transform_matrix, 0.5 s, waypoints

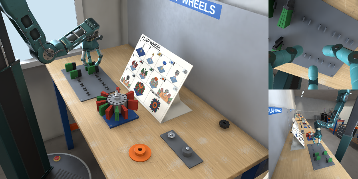R 161 381 120, 0 0 -100, 73 -69 0, 40, tips 0 -29 152, 24 14 152, -24 14 152. Base. Camera 833 -650 765, -31 77 -56, 93 37 0
matrix: 0.686 0.728 -0.001 0.161 0.728 -0.686 -0.003 0.381 -0.003 0.001 -1.000 0.120; gripper: 0.040; thumb: 0.000 -0.029 0.152; index: 0.024 0.014 0.152; middle: -0.024 0.014 0.152
base: 0.000 0.000 0.000

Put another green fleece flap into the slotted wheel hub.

matrix: 0.571 0.821 -0.001 0.111 0.821 -0.571 -0.005 0.446 -0.005 0.002 -1.000 0.070
